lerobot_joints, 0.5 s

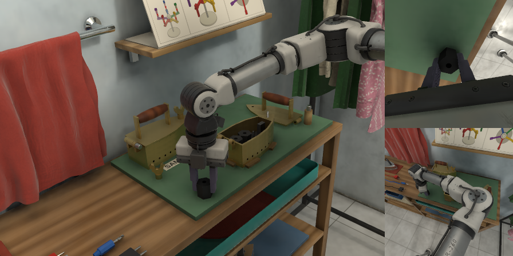R joints -15 87 -101 96 86 -79 -46, 483 469 42, 0 1 -100, -39 -92 -1, 32. Torso joints 620. Base. Camera -264 554 603, 88 -8 -47, -13 -99 -7
{"j1.pos": -14.8, "j2.pos": 87.0, "j3.pos": -101.0, "j4.pos": 95.8, "j5.pos": 85.7, "j6.pos": -78.8, "j7.pos": -45.6, "grip.pos": 29, "t1.pos": 619.7, "forward.pos": 0.0, "left.pos": 0.0, "turn_left.pos": 0.0}

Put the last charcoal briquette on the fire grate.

{"j1.pos": -7.3, "j2.pos": 92.6, "j3.pos": -97.2, "j4.pos": 101.5, "j5.pos": 90.6, "j6.pos": -81.9, "j7.pos": -44.8, "grip.pos": 0, "t1.pos": 613.4, "forward.pos": -0.1, "left.pos": 0.1, "turn_left.pos": 0.0}
